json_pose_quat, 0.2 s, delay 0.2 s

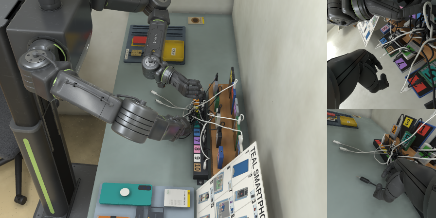R 434 -29 28, -30 27 -91, 68 74 0, 10, tips 15 24 90, 14 56 92, 5 37 63, -8 34 55, -18 33 50. L 527 31 192, 96 23 -14, -23 97 0, 6, tips 14 -26 90, 15 -53 92, 5 -37 62, -9 -34 55, -18 -32 50. Base. Camera 492 -991 1109, -7 70 -71, 99 11 0
{"right": {"position": [0.434, -0.029, 0.028], "rotation": [0.192, -0.355, -0.912, -0.074], "gripper": 0.010, "thumb": [0.015, 0.024, 0.090], "index": [0.014, 0.056, 0.092], "middle": [0.005, 0.037, 0.063], "ring": [-0.008, 0.034, 0.055], "little": [-0.018, 0.033, 0.050]}, "left": {"position": [0.527, 0.031, 0.192], "rotation": [0.651, -0.087, 0.750, 0.077], "gripper": 0.006, "thumb": [0.014, -0.026, 0.090], "index": [0.015, -0.053, 0.092], "middle": [0.005, -0.037, 0.062], "ring": [-0.009, -0.034, 0.055], "little": [-0.018, -0.032, 0.050]}, "base": [0.000, 0.000, 0.000]}

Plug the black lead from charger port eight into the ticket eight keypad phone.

{"right": {"position": [0.411, -0.009, 0.015], "rotation": [0.193, -0.359, -0.910, -0.075], "gripper": 0.007, "thumb": [0.015, 0.026, 0.090], "index": [0.014, 0.053, 0.091], "middle": [0.005, 0.037, 0.061], "ring": [-0.008, 0.034, 0.054], "little": [-0.017, 0.033, 0.050]}, "left": {"index": [0.015, -0.053, 0.091], "little": [-0.018, -0.033, 0.049]}}
